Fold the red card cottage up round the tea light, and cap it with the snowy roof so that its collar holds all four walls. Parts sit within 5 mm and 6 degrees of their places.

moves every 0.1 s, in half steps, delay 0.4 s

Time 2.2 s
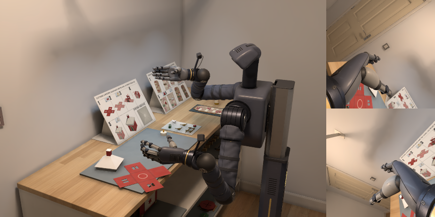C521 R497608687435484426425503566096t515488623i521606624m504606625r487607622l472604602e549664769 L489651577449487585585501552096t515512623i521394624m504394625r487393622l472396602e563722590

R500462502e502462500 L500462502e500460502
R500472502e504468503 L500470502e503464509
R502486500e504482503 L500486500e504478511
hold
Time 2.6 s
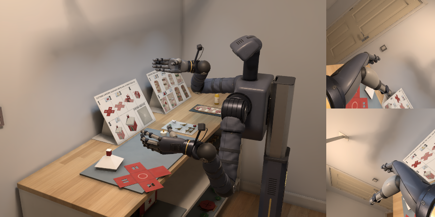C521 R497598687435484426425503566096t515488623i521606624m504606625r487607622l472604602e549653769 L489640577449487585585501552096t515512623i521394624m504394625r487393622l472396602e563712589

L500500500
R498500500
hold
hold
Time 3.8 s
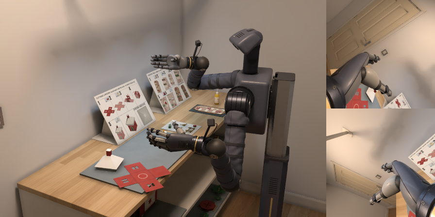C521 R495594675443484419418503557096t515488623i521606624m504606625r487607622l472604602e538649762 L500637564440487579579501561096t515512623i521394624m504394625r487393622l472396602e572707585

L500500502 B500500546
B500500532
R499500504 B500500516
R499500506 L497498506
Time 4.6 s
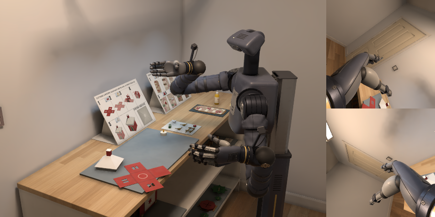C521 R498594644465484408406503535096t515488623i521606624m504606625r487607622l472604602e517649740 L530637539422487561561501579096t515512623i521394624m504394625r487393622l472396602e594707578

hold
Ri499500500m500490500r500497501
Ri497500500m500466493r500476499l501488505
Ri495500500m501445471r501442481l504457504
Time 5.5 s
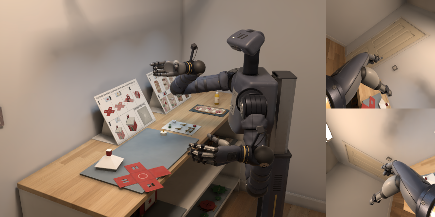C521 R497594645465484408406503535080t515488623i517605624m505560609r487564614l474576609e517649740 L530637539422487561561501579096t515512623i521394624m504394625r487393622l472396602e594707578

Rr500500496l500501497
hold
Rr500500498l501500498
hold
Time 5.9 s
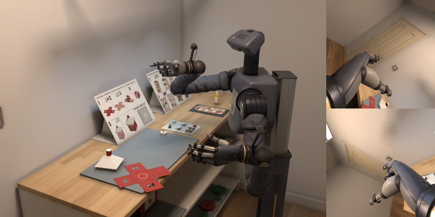C521 R497594645465484408406503535072t515488623i515605624m506543578r490540569l478538562e517649740 L530637539422487561561501579096t515512623i521394624m504394625r487393622l472396602e594707578

Li498500500m500512501r500507501l500501500
Li496500500m500543488r500533498l502518507
Li495500500m501559464r502562474l505549500
Lm502545454r502556453l507563475
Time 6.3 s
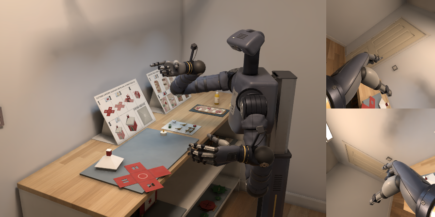C521 R497594645465484408406503535072t515488623i515605624m506544574r490540566l479539560e517649740 L530637539422487561561501579096t515512623i521394624m504394625r487393622l472396602e594707578

Li498500500m502521465r503532451l505545455
Ll503517458
Lm501502493r500501490l500501479
Lm500500495l501500496
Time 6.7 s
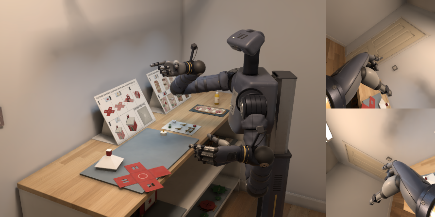C521 R497594645465484408406503535072t515488623i515605624m506544574r490540566l479539560e517649740 L530637539422487561561501579073t515512623i516395624m505452594r489453598l476444603e594707578

Lr500500498l501500498
hold
Lr500500498
Lr500500498
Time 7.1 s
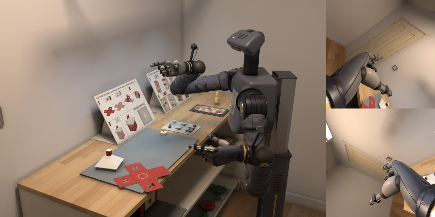C521 R497594645465484408406503535072t515488623i515605624m506544574r490540566l479539560e517649740 L530637539422487561561501579072t515512623i516395624m506457576r490461570l478462562e594707578

Ll500500499
Lr500499499
Lr500499499
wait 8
R503504541509504494500t500505502i500490502 L488508508492502497500t500495501i499505501
R503506582521510487500i500493502e510476569 L477518514487504494500t500488501i499511501
R505508607525512484500t500512503i500483503m500500499r500501498l500501498e519464587 L471522523481506493500i500512501
R504508613526512482500t500504500i500497500m500499500r500501500l500501500e528462592 L467526527479508492500t500489499i500513495
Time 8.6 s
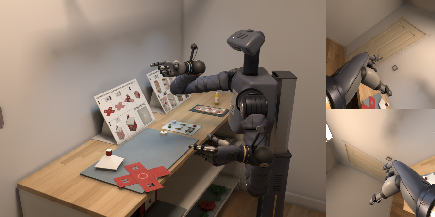C521 R497594645465484408406503535072t515488623i515605624m506544574r490540566l479539560e517649740 L530637539422487561561501579072t515512623i516395624m506456574r490460566l479461560e594707578

R502506612528512483500t500506501i500496501e536464592 L463528526477508490500t500490494i500513488
R498506611530512483500t500520501i501484500m500500498r500500498l500500499e545468589 L461530523477508490500t500487486i501513483
R502508610530512483500t499500500i500501500m500501500r500499500l500499500e550470582 L461532523475508489500t500488484i501510487
R506514611528512483500t500511501i500489500m500500499r500500498l500500498e555480577 L461530525475508489500t501490488i502510494
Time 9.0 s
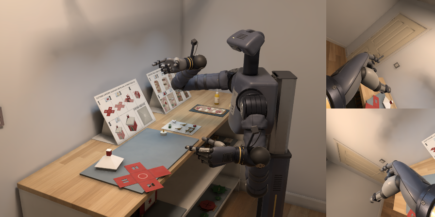C521 R498597663458501409410506542058t515496625i515593627m506544574r490540565l479539559e522643758 L525641543424498565565507576054t515501624i515407625m506456574r490460566l479461560e594708578

R506524611528514483500t500490498i499513498m500500502r500500501l500500501e560488572 L460530527477508490500t501492495i500499500
R503534606530514481500e564494571 L460530527477508490500t501493497i501505498m500500499r500500499l500499499
R500548600530512481500 L461530525477508492500t500497499i500504499m500501500r501500500l500499500
R496564591528512481500 L461530525475508491500t500497499r501500500
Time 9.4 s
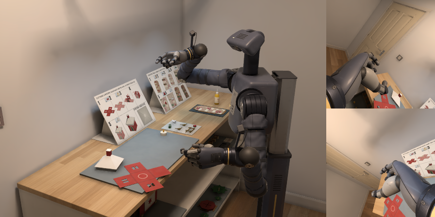C521 R498599688451526417415507552045t515505626i515586627m506544573r490540565l479539559e533637777 L516649549429516569570515570031t516486610i516423608m506456574r490460566l479461560e593707577

R483578580528514483500 L461530525475508489500i500502501r500500501l500500501
R471588568525512484500 L460530527477508490500r499500500
R464598552521510485500 L460530527477508490500t500497499i501505498m500499499r499500499l500501500
R462606540518510489500 L461530525475506489500t501489497i502512495m500500497r500500497l501500498
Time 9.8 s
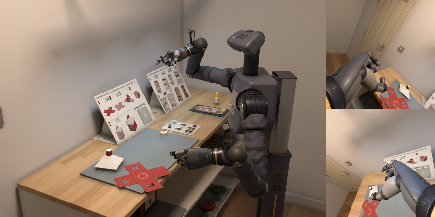C521 R499609712449550430422506562056t515499625i515595625m506544574r490540566l479539560e548638791 L507656555435533569576521561020t516479606i517429607m506457574r490460566l479460559e593706575

R466612530518508491500 L461530525477506492500t500500501i500499500m500499500r501500500l501500500
R473616526516508491500e535526510 L460530527477508492500t500502501i499495502m500500501r500500501
R482618521516508491500e529524507 L460530527475508489500l500500501
R490618521516508493500e528526505 L460530527477508490500
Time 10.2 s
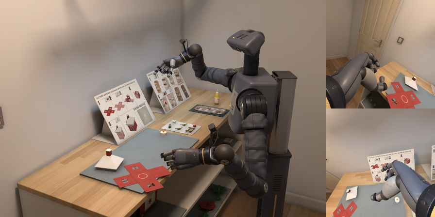C521 R494628725451566443427504568057t515498624i515596625m506544574r490540566l479539560e558643797 L500663560442548566581525553017t516476606i517431607m506457574r490460566l478461560e592705573

R499620518514508492500 L460530527477508490500
R509618516514508490500 L460530529477508492500
R520614514514506490500 L462530528475508491500
R526610513514506492500 L462532528475508489500
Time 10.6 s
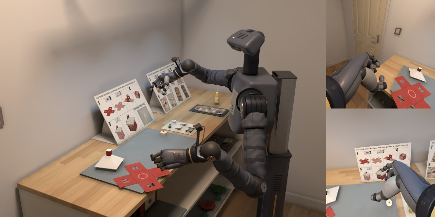C521 R487654732453576455431501573057t515498624i515596625m506544574r490540566l479539560e566650799 L491670566450564559586528543016t517475606i517431607m506456574r490460566l479461560e589703570

R531598510509506494500 L462530528479506492500
R532584504507504495500e518516499 L465526524481506493500
R533570500 L472522521483506493500
R531556497 L479518516487504496500
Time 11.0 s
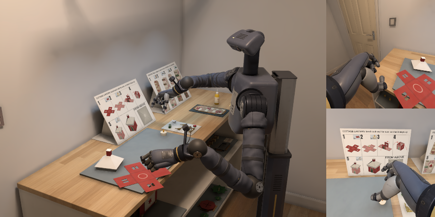C521 R489681736456583466435497576057t515498624i515596625m506544574r490540566l479539560e571656799 L483678572459577549590528532017t517476606i517430607m506457574r490460566l479461560e585700566

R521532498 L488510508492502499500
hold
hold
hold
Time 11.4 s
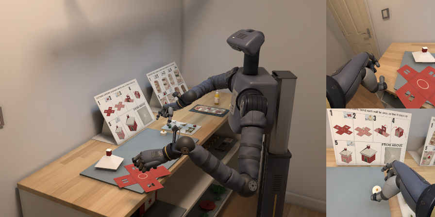C521 R497702738458586472437495578057t515498624i515596625m506544574r490540566l479539560e577661799 L475685577467587538594526522017t517476606i517430607m506457574r490460566l479461560e578697564

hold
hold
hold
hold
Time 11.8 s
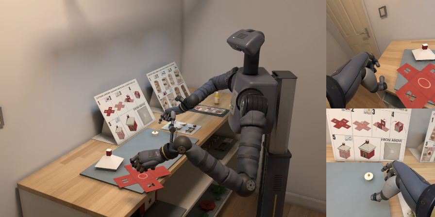C521 R499704737458586472437495578057t515498624i515596625m506544574r490540566l479539560e578661799 L474686578467587536594526521017t517476606i517430607m506457574r490460566l479461560e577697564

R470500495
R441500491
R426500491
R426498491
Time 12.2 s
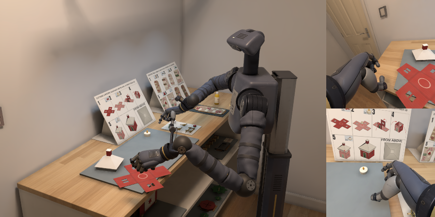C521 R499704737458586472437495578057t515498624i515596625m506544574r490540566l479539560e578661799 L474686578467587536594526521017t517476606i517430607m506457574r490460566l479461560e577697564

R432498492502500500500e452516473
R442498494
R464498496
hold
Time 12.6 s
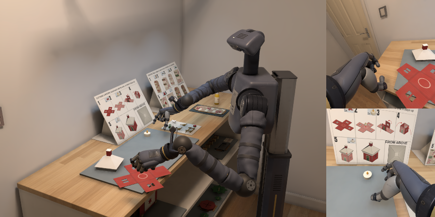C521 R486704736459586472437495578057t515498624i515596625m506544574r490540566l479539560e569667794 L474686578467587536594526521017t517476606i517430607m506457574r490460566l479461560e577697564

hold
hold
R498518500t500504500i500495500
R494538497t500512500i500488500
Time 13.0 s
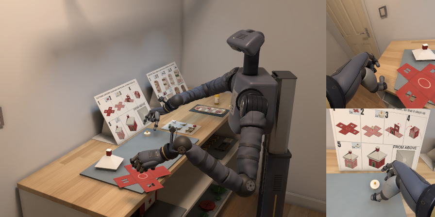C521 R476704734459587472437495577057t515498624i515596625m506544574r490540566l479539560e563669790 L474686578467587536594526521017t517476606i517430607m506457574r490460566l479461560e577697564

R492540497498502500500t500512500i500488500
R495536495t500511500i500488500
R496532497t500511500i500488500
R496526497t500510500i500488500
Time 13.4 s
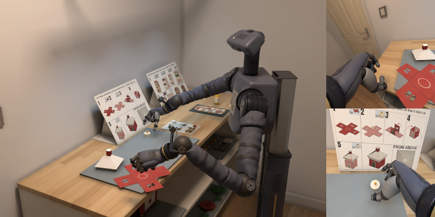C521 R476705734458587472437494577056t515499624i515595625m506544574r490540566l479539560e563670790 L474686578467587536594526521017t517476606i517430607m506457574r490460566l479461560e577697564

R496516497t500509500i500488500
Rt500509500i500495500
Rt499504500
Rt500503499i501495499m500500499l500500499
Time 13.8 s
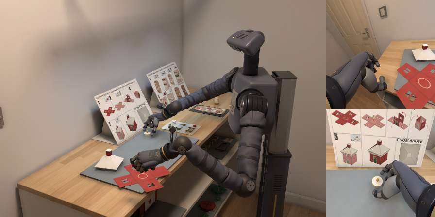C521 R474714734458587472438495578034t515513625i515579625m506544574r490540566l479539560e564673788 L474686578467587536594526521017t517476606i517430607m506457574r490460566l479461560e577697564

Rt500506498i502488497m500500497r500500497l500500497
Rt500511497i502484496l501500497
Rt500508498i501491498m500500497r500500497
Rt499505499i500497499m500500497r500500497l501501498
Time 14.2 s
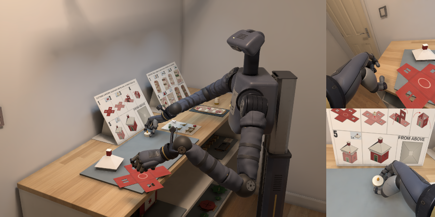C521 R474716733458586472438495578021t516521625i515571626m506544574r490540566l479539560e563674787 L474686578467587536594526521017t517476606i517430607m506457574r490460566l479461560e577697564

Rm500500497l500500498
Rm500500497r500500497l500500498
Ri501494499m500500497l500500498
hold
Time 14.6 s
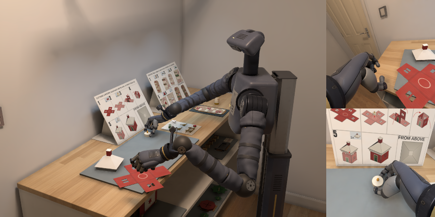C521 R474716733458586472438495578021t516520624i515567625m506544571r490540563l479539557e563674787 L474686578467587536594526521017t517476606i517430607m506457574r490460566l479461560e577697564

Rm500501498r499501499l500501499
hold
hold
R501476474500494500500t500506499i500495499r500501499
R499450447500490500500e470494486
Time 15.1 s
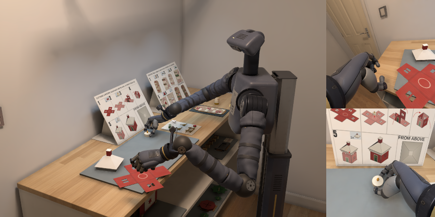C521 R474716733458586472438495578021t516520624i516568625m506544566r490540559l479540553e563674787 L474686578467587536594526521017t517476606i517430607m506457574r490460566l479461560e577697564

R498434433500488500500e457492478
R499434429502488500500e454498471
R499446437500488500500e458498472 L500500500
R497458449500490500500
R498464455500492500500
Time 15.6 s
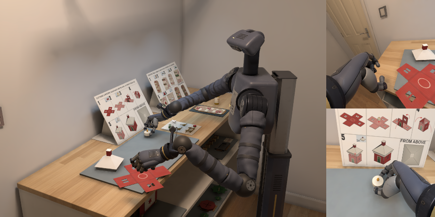C521 R474709726460586470434495575021t515520624i515568625m506545566r490541558l478541553e558674785 L474685578467587536594526521017t517476606i517430607m506457574r490460566l479461560e577697564

R498468455500492500500
R499476451500490500500
R500486445500490500500
R498490443500490500500e471502468
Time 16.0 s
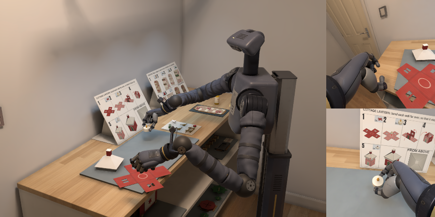C521 R473697712462587467428495569021t515520624i515568625m506545566r490541558l478541553e549673778 L474686578467587536594526521017t517476606i517430607m506457574r490460566l479461560e577697564

R498490445500490502500e471498468
R498494445500490502500
R498498443500490500500t502505499r500501500
R500500443498488500500
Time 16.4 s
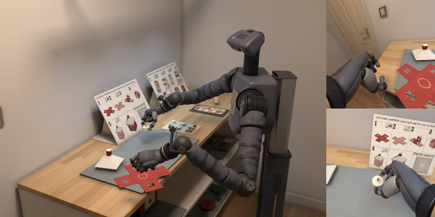C521 R473693701465587465423495564021t515520624i515568625m506545566r490541558l478541553e543674771 L474686578467587536594526521017t517476606i517430607m506457574r490460566l479461560e577697564

R500500443498488500500
R498500443500490500500
R498500443500490500500e479498462
R498498443500490500500e478496464
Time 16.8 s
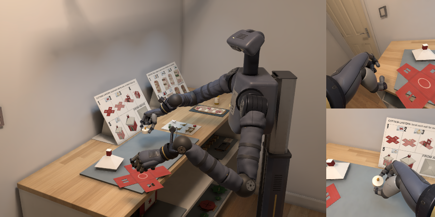C521 R473692690467587462419494558021t515520624i515568625m506545566r490542558l478541553e538675765 L474686578467587536594526521017t517476606i517430607m506457574r490460566l479461560e577697564

R498498443500490500500t500505500l500500499e480498462
R498500443500490500500e483500460
R500500443500490502500e485498461
R500500443500488502500
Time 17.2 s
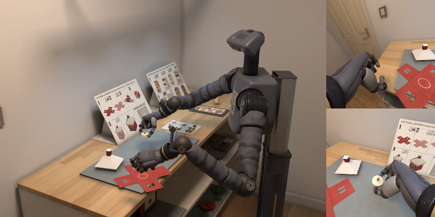C521 R472692677470586459414495551021t517520624i515568625m506545566r490542558l478541553e534676756 L474685578467587536594526521017t517476606i517430607m506457574r490460566l479461560e577697564

R498500443500488500500t499506499
R498504443500490500500
R498506445500490500500
R500508445500490500500
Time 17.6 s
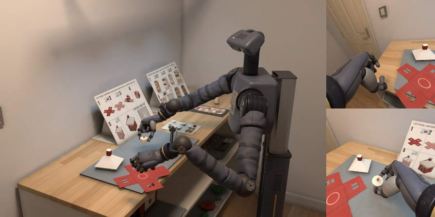C521 R472692662474586457410494543022t517520624i515568625m506545566r490542558l478541552e529675745 L474686578467587536594526521017t517476606i517430607m506457574r490460566l479461560e577697564

R500510445498490500500e493496462
R499518449498490500500e494498466
R498526453500492502500t501507499i501493499e500504467
R500532455500492502500t501506499i501494499m500500499r500500499e502508468
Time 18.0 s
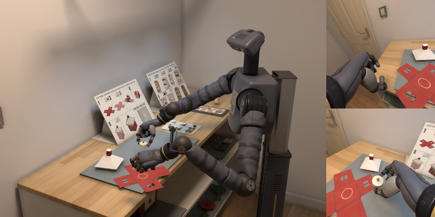C521 R472693649478587455407494536021t515520624i515568625m506545566r490542558l478541552e527675736 L474686578467587536594526521017t517476606i517430607m506457574r490460566l479461560e577697564

R500532455500492500500
R499540449500490500500t501507499i501493499
R499546441500490500500
R498546443500490500500e495490460
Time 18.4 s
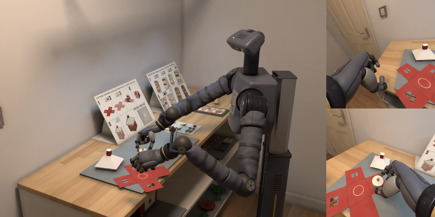C521 R472697639480586454405494530021t515521624i515568625m506545566r490542558l478541552e526675730 L474686578467587536594526521017t517476606i517430607m506457574r490460566l479461560e577697564

R501536451498490502500t501508499i501492498e485472471
R499518473t501510499i501490498m500500499r500501499l500501499e489478484
Rt501511498i501489497
R502500502500500500500t501510498i501491498m500500498
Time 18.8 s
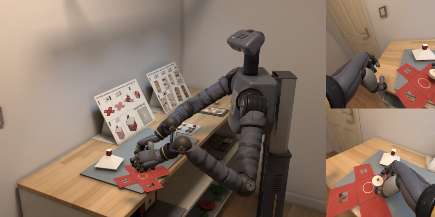C521 R471707626485587453403495522021t516521624i515568625m506545565r490542558l478541552e527676719 L474686578467587536594526521017t517476606i517430607m506457574r490460566l479461560e577697564

Rt500506499i500494499m500500499
R500502500i501495499m500500501
R502512500500500498500r500499501l501500501
R506520503i501494499e498498502
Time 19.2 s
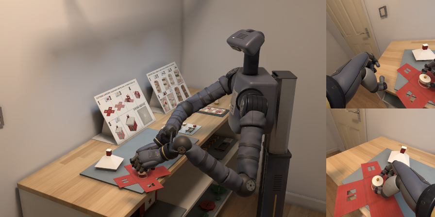C521 R471711620485586451402494519021t516521624i515568625m506545564r490543557l478542551e525673717 L474686578467587536594526521017t517476606i517430607m506457574r490460566l479461560e577697564

R504520503500502498500e494492501
R500516502e494490499
R500510500
hold
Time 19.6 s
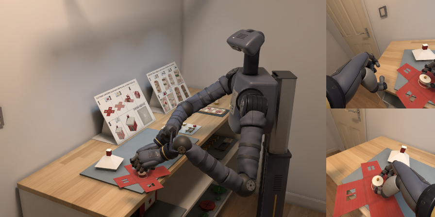C521 R472713621486586452402495519021t516521624i515568625m506545564r490543557l478542552e526674717 L474686578467587536594526521017t517476606i517430607m506457574r490460566l479461560e577697564

Rt500507499i501492498
Rt500508499i501490498r499501499
Rt500507499i501492498m500500499l500500499
Rt500502500i500498500m500500499r500500499l500500499
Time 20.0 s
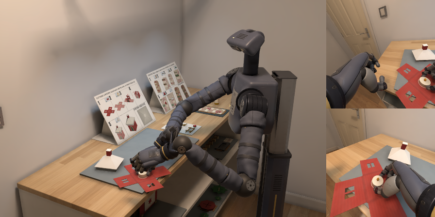C521 R472715621486587452402495519021t516521624i515569626m506545564r490542558l479542552e525672717 L474685578467587536594526521017t517476606i517430607m506457574r490460566l479461560e577697564

R500504500t500499500i500501500m500500501r501499500l500500501
Rt500498500i500503500m500500501l500500501
Rt500496500i500504500r500500501
Rt499495500i500504500
Rt499485500i501513500m500499504r499500503l500500502
Rt498474499i500520500m500500506r500500504l501498504
Rt498467498i500525500m500500506r500499504l500499503
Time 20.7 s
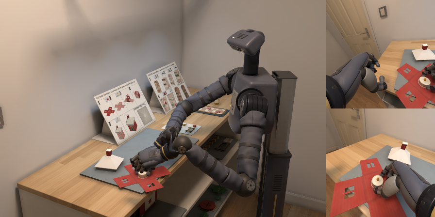C521 R472715621486587452402495519022t517520624i515570626m506545565r491542557l478542552e525672717 L474686578467587536594526521017t517476606i517430607m506457574r490460566l479461560e577697564

Rt497468494i500518499m500500505r500500503l500500503
Rt497477493i501510499m500499504l500500502
Rt498494497r500500502
Rt500509503i500503499r500500502
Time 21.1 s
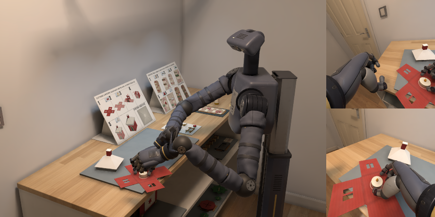C521 R472715621486587452402495520046t518505625i515587626m506544569r490542561l478540555e525672717 L474686578467587536594526521017t517476606i517430607m506457574r490460566l479461560e577697564

Rt501513505l500500501
Rr500499501
Rt500505502r500499501
R500498500t500503501l501499501
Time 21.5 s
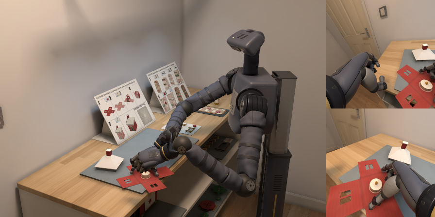C521 R472716621486587452402495519079t515478619i515600626m506543574r490542563l478540558e525673717 L474686578467587536594526521017t517476606i517430607m506457574r490460566l479461560e577697564

Rr500499501
R500496502t500502501
R500492502
R500486502t499500500
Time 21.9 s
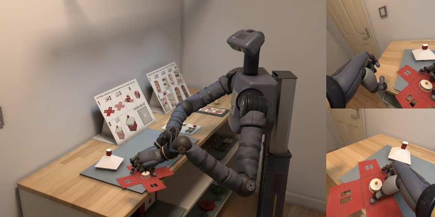C521 R472716621486587452402495519066t515490623i515599626m506543574r490541565l478540558e525672717 L474686578467587536594526521017t517476606i517430607m506457574r490460566l479461560e577697564

R501466506500498500500t500499500e488478512
R498450514500494500500e480462523
R489462525500482498500
R482482533501470496500
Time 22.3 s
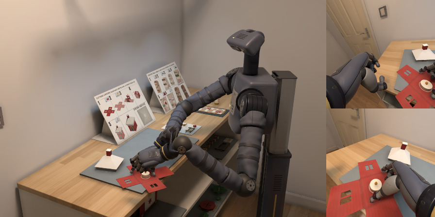C521 R472714621486587452402495519064t515493625i515599626m506543574r490540566l479539559e524672718 L474686578467587536594526521017t517476606i517430607m506457574r490460566l479461560e577697564

R475498538498464498500
R475506536498464498500
R475510536499464496500
R475512536499464496500e492470535
